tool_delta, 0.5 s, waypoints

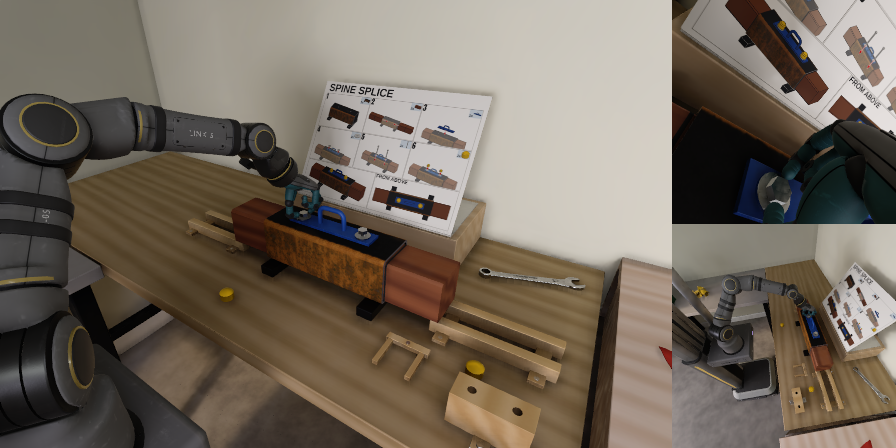R -75 395 752, -2 100 -2, 83 2 56, 14, tips 12 20 91, 14 56 92, 6 37 53. Base. Camera 1348, -1 48 88, 100 2 0

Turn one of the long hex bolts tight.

R502502500498498356500t501501500i499503500m500499508 B500500500
